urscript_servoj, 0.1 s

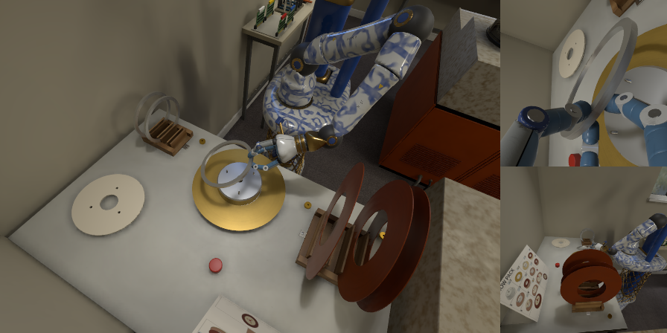R joints -77 47 -48 131 -57 40 -28, 451 -5 195, 46 -79 -40, -16 37 -91, 18, tips 0 0 143, 17 19 148, -17 19 148. Torso joints 579. Base. Camera 887 161 810, -53 -20 -82, -46 88 8
servoj([-1.3500, 0.8122, -0.8451, 2.2871, -0.9955, 0.6957, -0.4849])
rq_move(223)
set_thumb([0.000, 0.000, 0.143])
set_index([0.017, 0.019, 0.148])
set_middle([-0.017, 0.019, 0.148])
set_torso([0.579])
set_base([0.000, 0.000, 0.0000])

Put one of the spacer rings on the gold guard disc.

servoj([-1.4360, 1.0032, -0.7480, 2.2310, -0.9336, 0.8075, -0.3789])
rq_move(222)
set_thumb([0.000, 0.014, 0.133])
set_index([0.017, 0.010, 0.146])
set_middle([-0.017, 0.010, 0.146])
set_base([0.000, 0.000, -0.0004])
